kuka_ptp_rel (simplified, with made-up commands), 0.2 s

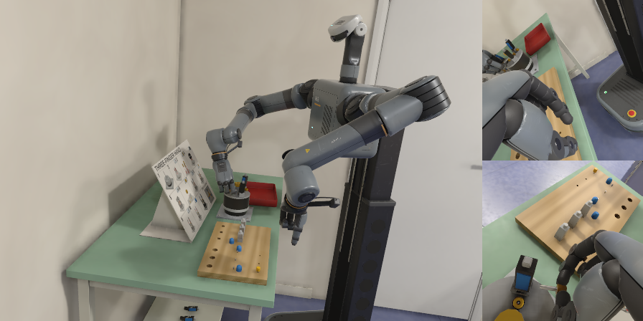R joints 51 55 -69 112 86 -67 -21, 428 -97 117, -25 -29 -92, 2 95 -31, 0, tips 17 33 107, 25 55 109, 6 45 65, -13 42 58. L joints 40 111 -70 120 140 -57 -106, 325 379 172, -1 0 -100, 17 99 0, 6, tips 17 -30 124, 25 -62 125, 6 -44 75, -13 -40 67. Torso joints 759. Base. Camera 691 1313 679, -20 -94 -29, -98 18 8

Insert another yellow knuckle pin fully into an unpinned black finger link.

R: PTP_REL {A1 -1.33, A2 1.03, A3 -0.18, A4 0.74, A5 -1.98, A6 1.79, A7 3.83}
R: GRIP(0.0)
L: GRIP(5.9)
